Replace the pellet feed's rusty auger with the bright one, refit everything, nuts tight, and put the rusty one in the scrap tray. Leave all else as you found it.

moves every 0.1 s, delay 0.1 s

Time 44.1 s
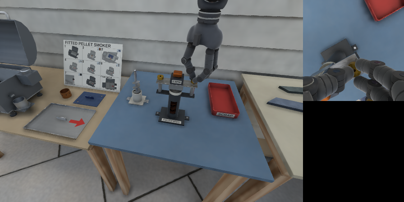C541 R544571369500600500576500435000t500489676i515512678m485511678e603443280

R499502500500447500500
R499502500500447500500
R499502500500447500500
R499502500500446500500e479490493
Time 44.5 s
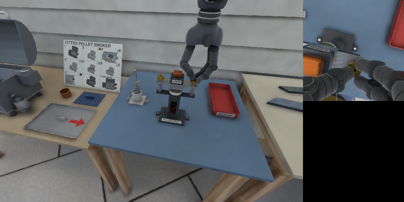C541 R544571369500600500600500505000t500489676i515512678m485511678e596438277

R499502500500447500500
R499502500500448500500
R499502500500456500500
R499502500500475500500
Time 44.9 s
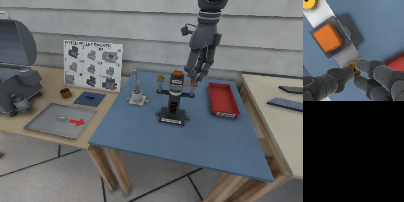C541 R544571369500600500568500573000t500489676i515512678m485511678e588434273

hold
R499502500
hold
Rt500508497i500494497m500493497
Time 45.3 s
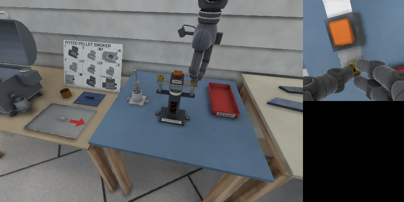C541 R544571369500600500551501586000t500489676i515512678m485511678e585433272

R499501500t500498499i500502499m500502499
R498497500501501499500t500485501i500513500m500514500e508504504
R498491500501505499500t500479501i500519500m500519500e518506504
R499486500501515500500m500517501e531512508
R499486499500531500500e545522517
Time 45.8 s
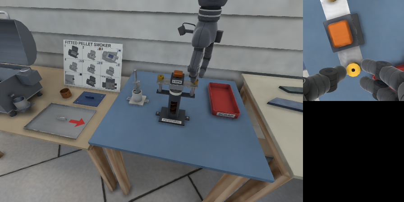C541 R544569369500600500556500583028t500474677i515524678m485524678e589434272

R499487499500544500500e548529523
R499488499500551500500e535524519
R498488499500553499500
R496487499500553499500
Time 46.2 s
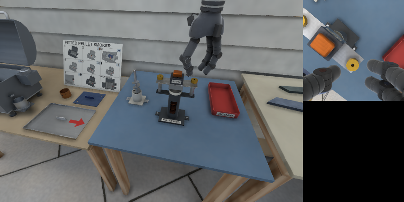C541 R544564369500600500595500533040t500468677i515531678m485530678e606443278

R497488499500552500500
R499490500500549500500e509509507
R500494500500545500500e507508508
R498499500500543499500e507509510
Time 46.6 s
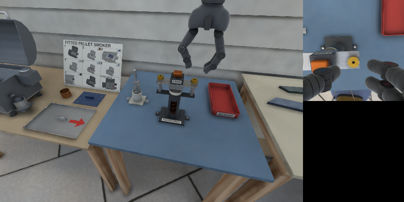C541 R544560369500600500592500460040t500468677i515531678m485530678e612447281

R498504500500543500500e505508509
R499508501500546500500e506510510
R499508500500547500500e509513512
R498509500500548500500e512517515
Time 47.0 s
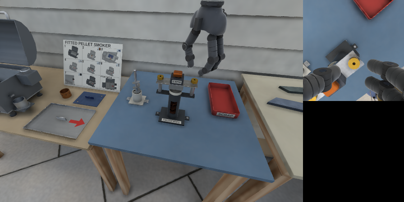C541 R544562369500600500548500412040t500468677i515531678m485530678e614450284

R499509500500546500500e511517514
R499507500500537500500
R499504499500525499500
R498501499500512499500
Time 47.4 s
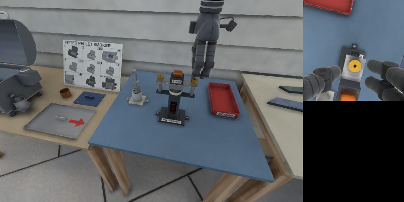C541 R544566369500600500491500400040t500468677i515531678m485530678e619456289

hold
R498499499500500500500
hold
R499501500t500506500i500495500m500495500
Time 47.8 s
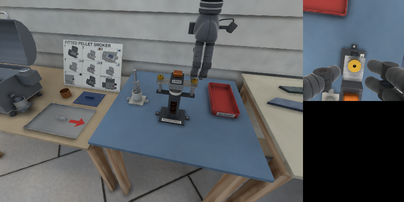C541 R544566369501600500484500401040t500468677i515531678m485530678e619457290

R499507500
R499514499500500501500t500506500i500495500m500494500
R499517499t500506500i500495500m500494500
R500516499t500506500i500495500m500495500
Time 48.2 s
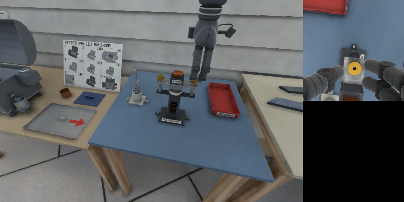C541 R544570369500600500484500401029t500474677i515526678m485525678e620459292

R499510499t500506500i500495500m500494500
R498505499t500506500i500495500m500494500
Rt500506500i500495500m500494500
Rt500500499i500495500m500500499
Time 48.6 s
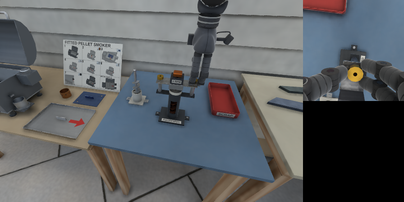C541 R544574369500600500484500401017t500480677i515520678m485519679e622462294

Rt500500499i500495500m500501499
Rt500506498i500498499m500495498
Rt500510497i500497498m500492498
Rt500511497
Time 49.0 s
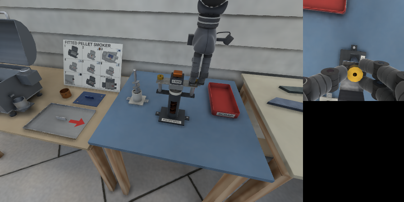C541 R544575369500600500484500401016t500480677i515518678m485519678e622462294

R498499500500496500500t500509497i500496498
R498499499500481500500t500509497e496494497
R498499499501465500500t500510497i500495499m500492498
R498499499501458500500i500495498m500491497
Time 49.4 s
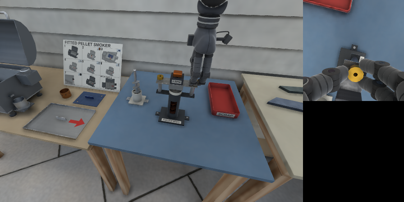C541 R544575369499600500502500400014t500481677i515518678m485519678e621461293

R498499499500460500500t500511496i500494498m500490497
R499497499500474499500e493493495
R499495499500488500500
R499491498500496500500
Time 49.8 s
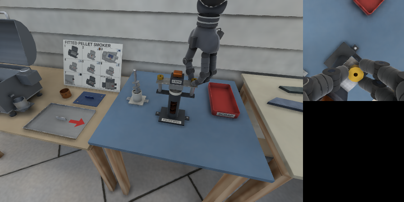C541 R544574369500600500548500412014t500482677i515518678m485519679e618457291

R499488499
R499489500
R498491500
hold
